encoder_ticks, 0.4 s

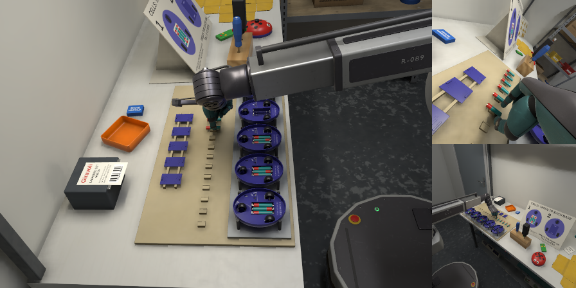R joints -6 82 158 -37 -87 100, 693 -49 52, 0 -1 -100, 0 -100 1, 7, tips 15 29 122, 15 66 123, 7 36 87, -8 32 79, -18 32 71. Torso joints 689. Base. Camera 546 790 778, 13 -71 -69, -99 -8 -10
1984,2982,158,1626,1056,3181,7,15,29,122,15,66,123,7,36,87,-8,32,79,-18,32,71,689,0,0,2048

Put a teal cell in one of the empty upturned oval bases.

1992,2972,170,1625,1069,3181,3,15,30,122,15,65,123,7,37,87,-8,32,78,-18,32,72,689,0,0,2048
